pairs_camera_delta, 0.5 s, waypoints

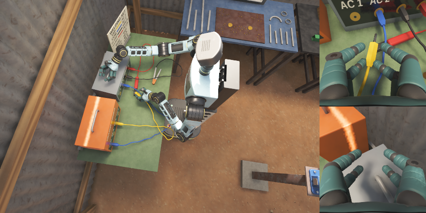R -388 -208 1272, -61 74 29, -72 -67 18, 40, tips 19 -28 131, 19 28 131, -19 28 131, -19 -28 131. L -159 -95 1399, -71 -16 69, 47 -83 29, 27, tips 19 22 131, 19 -22 131, -19 -20 133, -19 8 127. Base. Camera 2204, 5 -31 -95

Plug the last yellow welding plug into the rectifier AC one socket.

R: position x=+0 y=+0 z=+1 grip=+1 thumb thumb_x=+0 thumb_y=+0 thumb_z=+0 index index_x=+0 index_y=+0 index_z=+0 middle middle_x=+0 middle_y=+0 middle_z=+0 ring ring_x=+0 ring_y=+0 ring_z=+0 | L: position x=-39 y=+16 z=+10 rotation rx=+0.6 ry=-7.0 rz=-22.6 grip=-1 thumb thumb_x=+0 thumb_y=-1 thumb_z=+0 index index_x=+0 index_y=+0 index_z=+0 middle middle_x=+0 middle_y=+18 middle_z=-6 ring ring_x=+0 ring_y=-14 ring_z=-7 | base forward=+0 left=+0 turn_left=+0.0
